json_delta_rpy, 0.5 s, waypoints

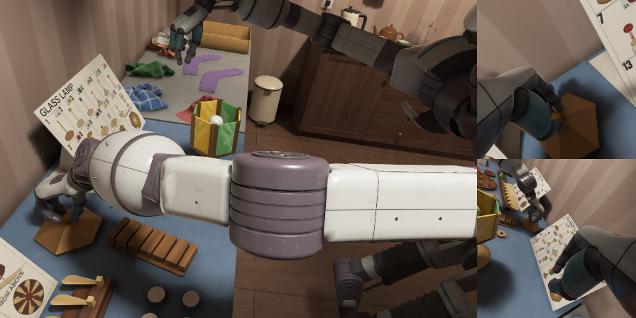R 801 -438 1069, 7 7 -100, 66 75 10, 3, tips 21 41 153, 24 75 155, 9 54 93. L 997 58 810, 2 0 -100, -100 -1 -2, 13, tips 22 -42 153, 33 -75 154, 9 -77 154. Base. Camera 618 588 1481, -4 -79 -61, -99 -6 14

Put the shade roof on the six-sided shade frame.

{"right": {"position": {"x": -0.2, "y": 0.0, "z": 0.3}, "thumb": {"thumb_x": 0.0, "thumb_y": -0.2, "thumb_z": 0.0}, "index": {"index_x": -0.3, "index_y": 0.3, "index_z": 0.1}, "middle": {"middle_x": 0.0, "middle_y": 0.0, "middle_z": 0.1}}, "left": {"position": {"x": -22.1, "y": -12.3, "z": 90.1}, "rotation": {"roll": 0.0, "pitch": 0.0, "yaw": -0.4}, "grip": 0.00, "thumb": {"thumb_x": 0.1, "thumb_y": -7.0, "thumb_z": -2.0}, "index": {"index_x": -1.0, "index_y": 3.9, "index_z": -1.0}, "middle": {"middle_x": 0.0, "middle_y": 4.0, "middle_z": -2.0}}, "base": {"forward": -0.1, "left": 0.1, "turn_left": 0.0}}
